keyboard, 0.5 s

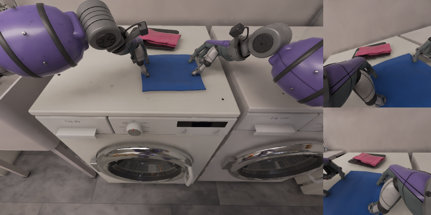R 108 310 439, -64 77 -2, -5 -1 100, 35, tips 15 13 124, 16 81 125, 6 44 75, -10 40 66. L -51 308 432, 34 94 3, 4 2 -100, 34, tips 15 -13 124, 15 -81 125, 6 -43 74, -10 -40 66. Camera 332, 0 77 63, 100 0 0

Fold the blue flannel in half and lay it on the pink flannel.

R> f8 x2 thumb -1 3 0 index -1 -3 0 L> d1 f8 w1 x2 thumb -1 -3 0 index 0 2 0
